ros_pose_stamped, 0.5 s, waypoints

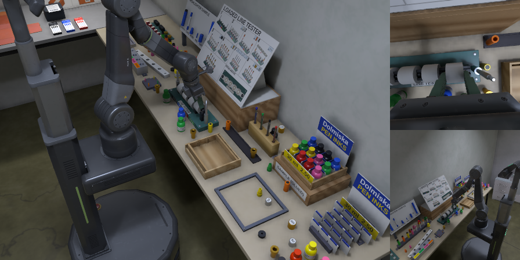R 433 9 98, 26 0 -97, 0 -100 0, 37. Base. Camera -170 -1174 1088, 33 68 -65, 89 -45 -1
pose: {position: {x: 0.4334, y: 0.0093, z: 0.0981}, orientation: {x: -0.991, y: -0.002, z: -0.132, w: 0.001}}
gripper: {position: 0.0373}
base: {forward: 0.0000, left: 0.0000, turn_left: 0.000}

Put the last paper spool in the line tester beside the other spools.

pose: {position: {x: 0.4336, y: 0.0093, z: 0.0870}, orientation: {x: -0.991, y: -0.001, z: -0.132, w: 0.001}}
gripper: {position: 0.0347}
base: {forward: 0.0000, left: 0.0001, turn_left: 0.000}
